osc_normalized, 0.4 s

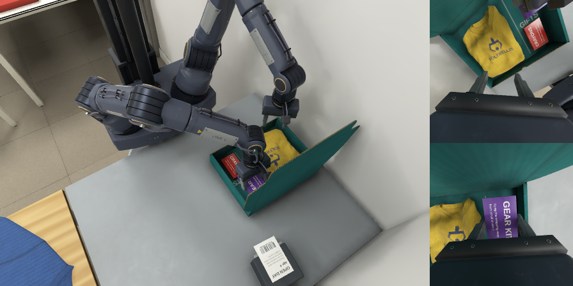R 536 132 89, 21 -1 -98, -1 -100 0, 64. L 423 292 192, 0 0 -100, -64 -77 0, 59. Base. Camera 781 -181 985, -43 27 -86, 52 85 0

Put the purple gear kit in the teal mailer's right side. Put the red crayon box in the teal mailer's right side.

[0.011, 0.004, -0.172, 0.000, 0.000, 0.000, -0.07, 0.000, 0.000, 0.000, 0.000, 0.000, 0.000, -0.07, 0.000, 0.000, 0.000]
